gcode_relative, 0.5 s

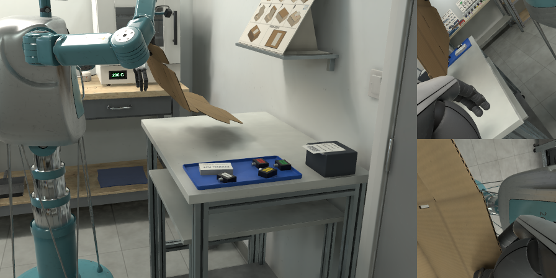R 395 -92 1252, 45 57 -69, -79 -11 -60, 0, tips 13 38 124, 18 51 125, 6 49 125. L 385 281 1055, 0 0 -100, -17 99 0, 72, tips 15 -3 125, 21 -90 125, 4 -90 125. Base. Camera 226 -1705 1442, 22 93 -30, 97 -23 1

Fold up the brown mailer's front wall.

T1 G91 G1 X21.6 Y16.9 Z-62.1 A-0.1 B-7.0 C-3.3 S0.0
T1 M100 (index) -0.3 -1.2 -0.9
T2 G91 G1 X8.8 Y39.5 Z8.4 A0.0 B-0.1 C0.8 S71.4
